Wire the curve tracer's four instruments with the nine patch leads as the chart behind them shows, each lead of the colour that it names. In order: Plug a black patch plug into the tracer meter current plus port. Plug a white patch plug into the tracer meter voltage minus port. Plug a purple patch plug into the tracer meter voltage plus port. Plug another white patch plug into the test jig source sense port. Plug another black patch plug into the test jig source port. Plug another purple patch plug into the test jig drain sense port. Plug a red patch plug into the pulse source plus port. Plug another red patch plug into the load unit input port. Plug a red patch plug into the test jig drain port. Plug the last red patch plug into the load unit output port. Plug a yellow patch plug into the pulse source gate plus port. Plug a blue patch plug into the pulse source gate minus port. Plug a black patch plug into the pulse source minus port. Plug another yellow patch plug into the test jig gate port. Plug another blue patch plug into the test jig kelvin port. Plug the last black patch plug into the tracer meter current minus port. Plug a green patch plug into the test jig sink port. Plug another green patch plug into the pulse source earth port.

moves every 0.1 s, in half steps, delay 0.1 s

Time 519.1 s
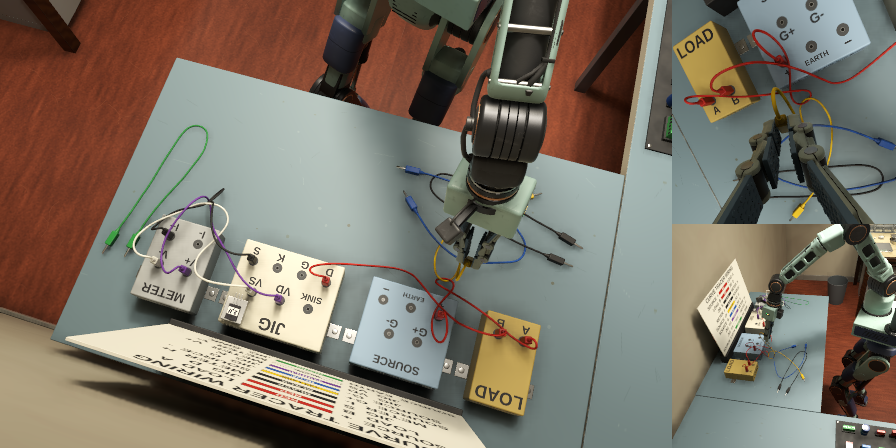C573 R545700299505596473412517544011e548582389

R463502444472484523500
R463504444472484523500
R466508444472484523500
R463514444472486523500
R466526447475486520500
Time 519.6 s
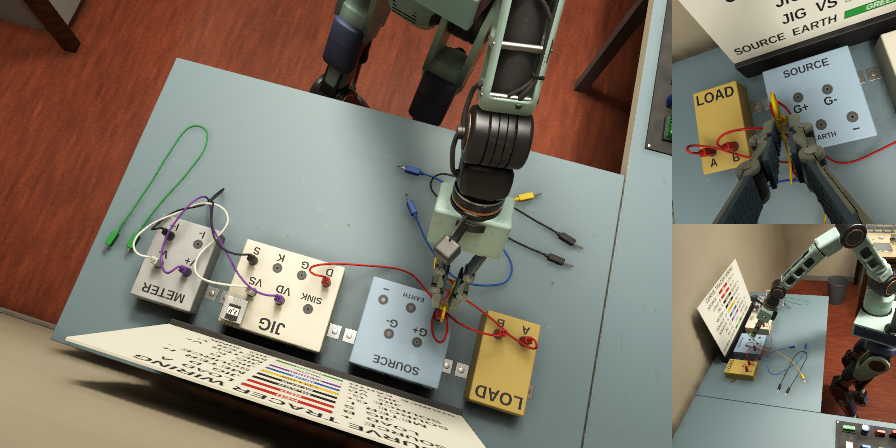C573 R535701283492586449404508527011e549585386

R469542453478488517500
R476550465484492512500
R491552484
R497538497
R499518501
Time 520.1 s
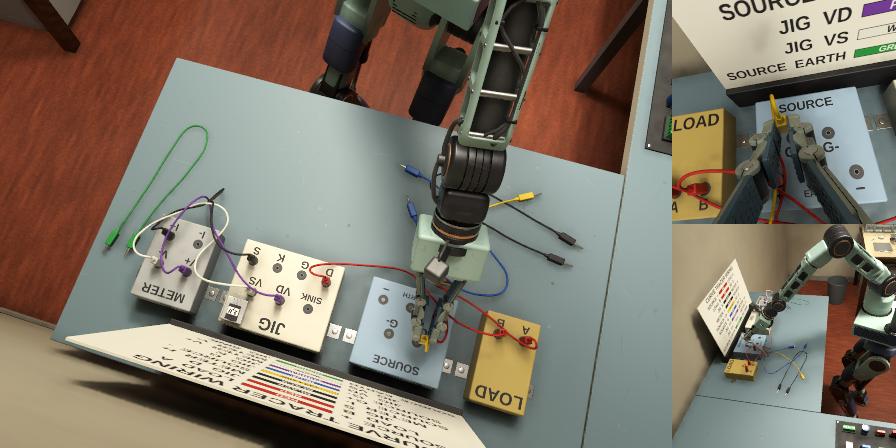C573 R530712274488576437402500519011e548593376

hold
hold
hold
R500516500
R499530501
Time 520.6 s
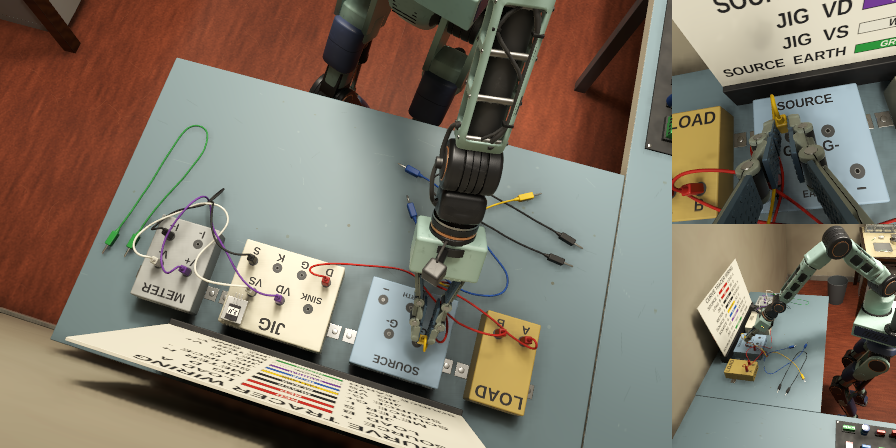C573 R530714274488576437402500519011e547594375

R499534501499498499500
R499530501
R500526500
R501526499
R501528499503500500500
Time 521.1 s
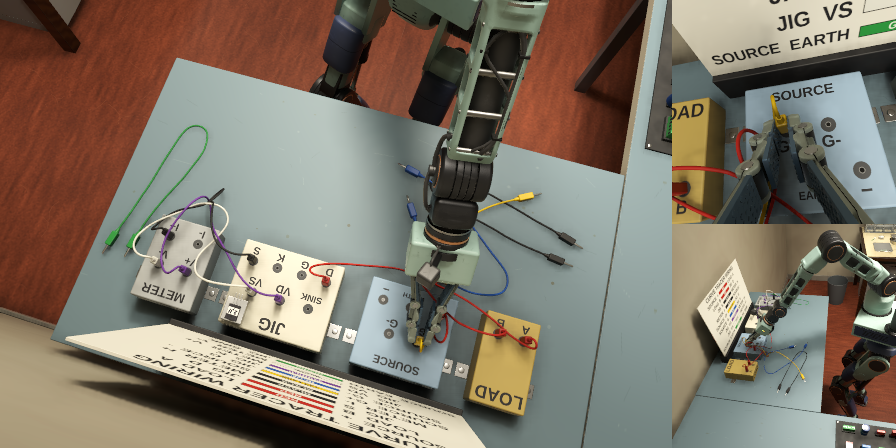C573 R529722274488576436402501519011e545599371

R501526499
R501530499504500499500
R500532497
hold
hold
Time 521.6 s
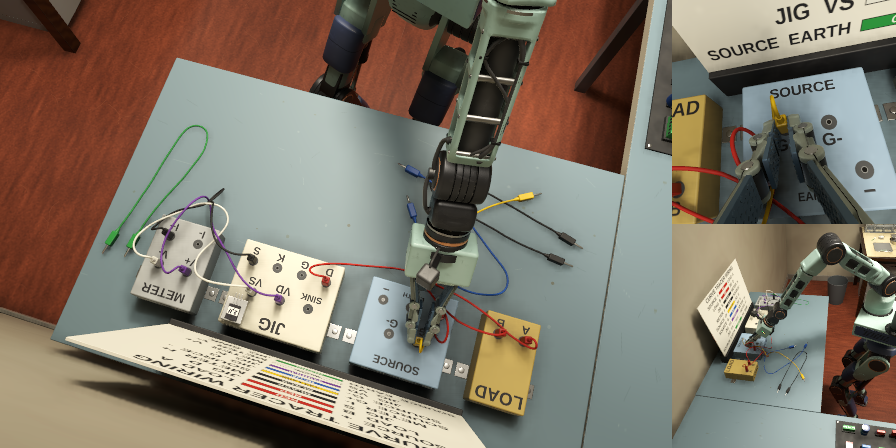C573 R529723274488576436402501519011e545601369

R501520499
R501508499504500499500
R501500499503500500500
R500494500500500500500
hold
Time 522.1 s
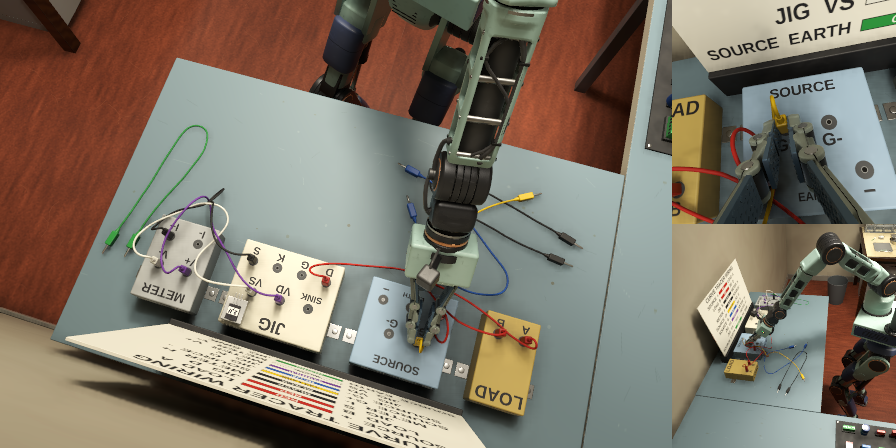C573 R529723274488576436402500519011e546600370

R500496500
hold
hold
R501496501500500500515
hold
hold
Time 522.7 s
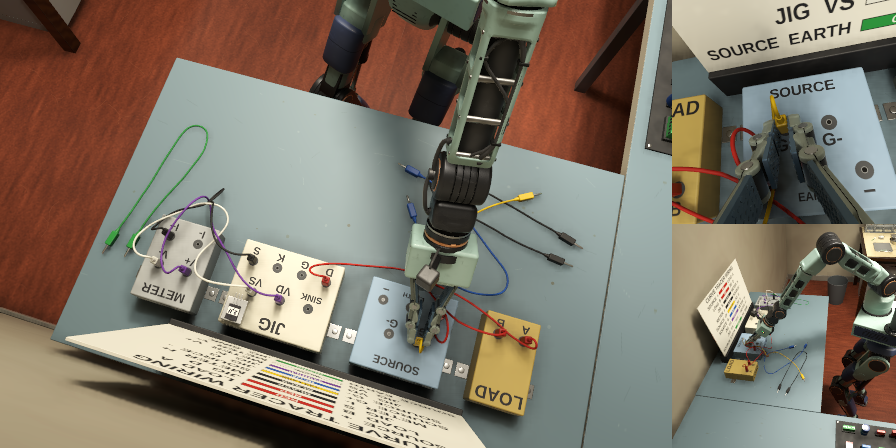C573 R529723274488576436402500519013e545600370

R500502500
R501490510
R505466530
R506456537507496505500
R506468527518488508500
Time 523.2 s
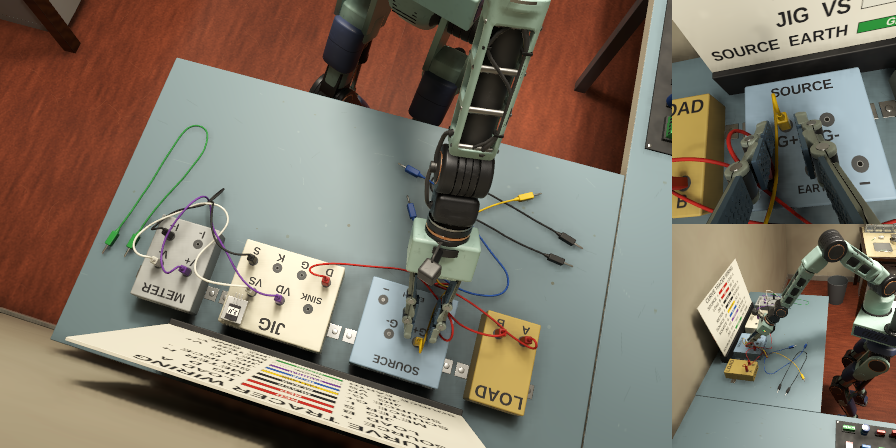C573 R530720277488576436402501519026e546596373

R503484516526482511500
R499490511529482514500
R501490513529482514500
R502490511530482513500e516508497
R498492510529482514500
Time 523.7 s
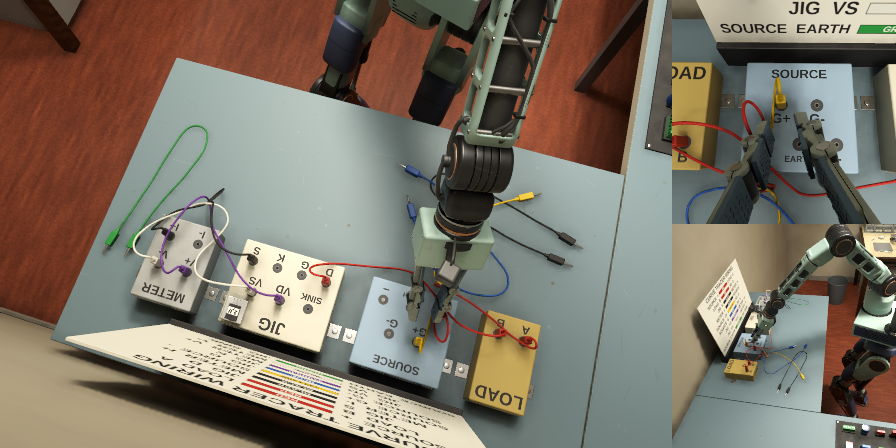C573 R531714282488587453401487503026e548592377

R502492511529480514500
R499490511529482514500
R498490510528482513500
R499490511528482513500
R498492513529482514500
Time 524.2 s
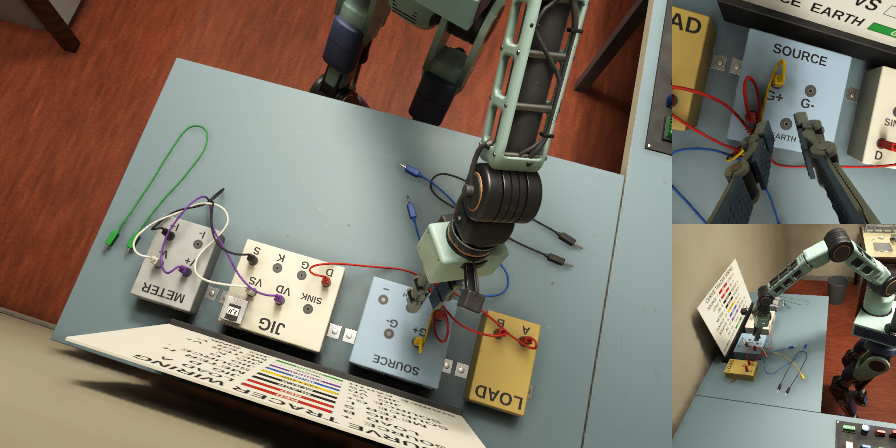C573 R531711285482595475405477480026e551596375

R499492511529482514500
R499490511529482514500
R497490511528482513500
R497490511528482513500
R495492512528482513500
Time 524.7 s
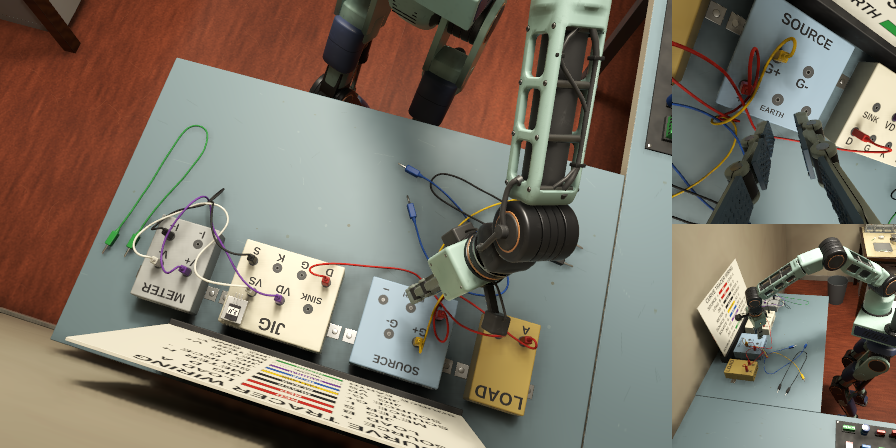C573 R530708288472596497413473458026e552603369

R495490512529482514500
R495490512529482514500
R497492511528482513500
R495492512528480513500
R494492511529482514500
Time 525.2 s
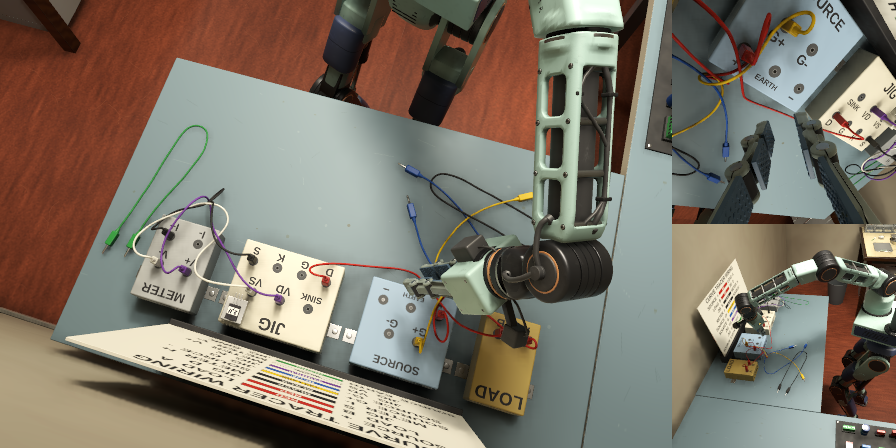C573 R529705292459590516426477437026e554615363

R495492510529482514500
R494494511529482514500
R492492512529482514500
R491492511528482513500
R489492512528482513500
